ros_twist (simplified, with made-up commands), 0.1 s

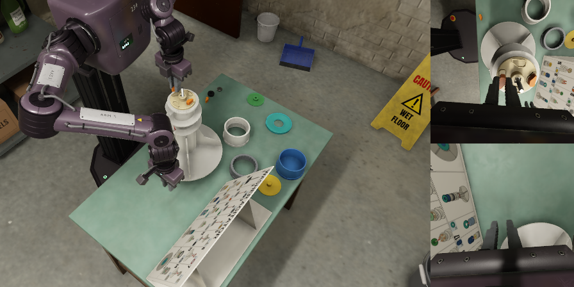R 467 -318 872, 0 0 -100, -99 17 0, 15. L 361 -85 1070, 0 0 -100, 98 -17 0, 10. Base. Camera 856 -755 1915, -26 52 -82, 88 48 2

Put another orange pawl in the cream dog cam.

right_twist: {linear: {x: 0.000, y: 0.000, z: 0.000}, angular: {x: 0.00, y: 0.00, z: 0.00}}
right_gripper: {position: 0.015}
left_twist: {linear: {x: -0.001, y: -0.003, z: -0.034}, angular: {x: 0.00, y: 0.00, z: 0.00}}
left_gripper: {position: 0.007}
cmd_vel: {linear: {x: 0.000, y: 0.000}, angular: {z: 0.00}}
